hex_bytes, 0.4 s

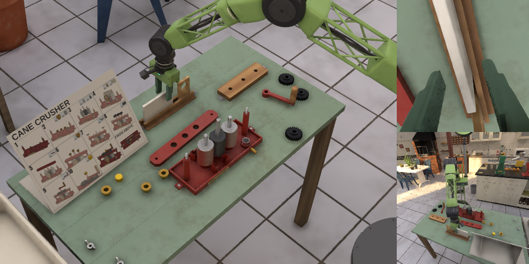R -118 1412 1449, -6 100 -6, -71 0 71, 44. Base. Camera 1499, 0 74 67, 100 -1 0

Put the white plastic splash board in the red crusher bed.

7F97FC838800800800F75800800800
